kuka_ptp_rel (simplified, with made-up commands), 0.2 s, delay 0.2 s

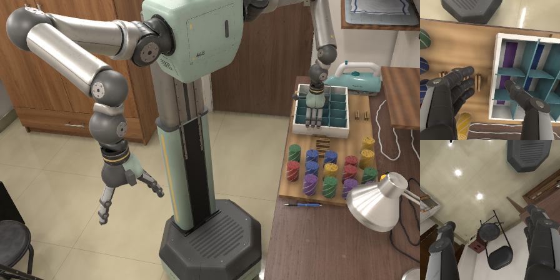R joints -12 119 3 105 -72 24 23, 420 -524 1187, 0 0 -100, 0 100 0, 126, tips 0 -75 145, 23 74 147, 0 74 147, -23 74 147. L joints 48 88 -97 119 -46 -23 58, 259 435 871, 0 1 -100, -59 81 1, 55, tips 0 37 145, 23 -37 147, 0 -36 147, -23 -36 147. Torso joints 885. Base. Camera 1081 -757 1880, -63 47 -61, 64 76 -7

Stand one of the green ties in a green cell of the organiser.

R: PTP_REL {A1 0.09, A2 0.05, A3 0.01, A4 0.02, A5 -0.07, A6 0.07, A7 0.01}
L: PTP_REL {A1 3.18, A2 -7.21, A3 -1.23, A4 1.39, A5 -5.28, A6 -2.91, A7 9.51}
L: GRIP(60.1)
